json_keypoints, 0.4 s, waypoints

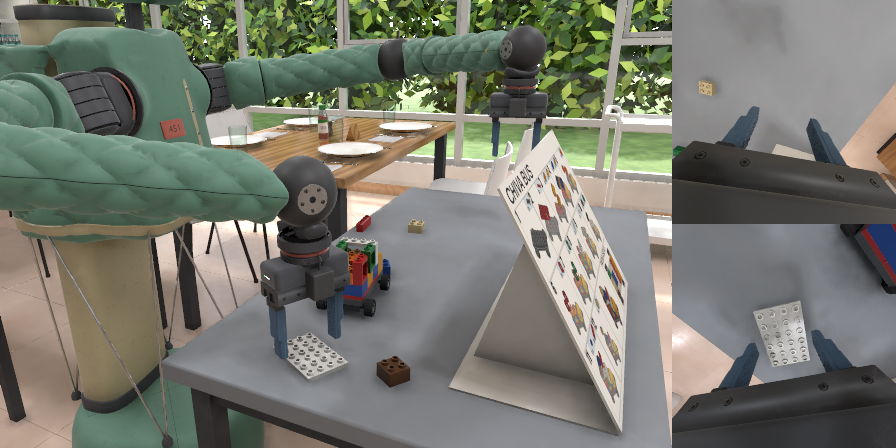R 638 -489 772, 0 0 -100, 61 79 0, 75. L 897 102 926, 0 0 -100, 100 -4 0, 67. Base. Camera 874 -1083 1154, -29 90 -32, 95 30 -2
{"right": {"points": [638.6, -488.9, 892.3, 609.2, -526.4, 772.4, 667.5, -451.7, 772.2]}, "left": {"points": [896.2, 102.1, 1046.4, 940.4, 100.3, 926.6, 853.0, 103.6, 926.2]}, "base": [0.0, 0.0, 0.000]}

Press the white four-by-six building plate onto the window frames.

{"right": {"points": [639.6, -488.1, 880.7, 610.3, -525.7, 760.8, 668.5, -451.0, 760.6]}, "left": {"points": [896.3, 102.3, 1046.2, 940.5, 100.5, 926.4, 853.1, 103.8, 926.1]}}
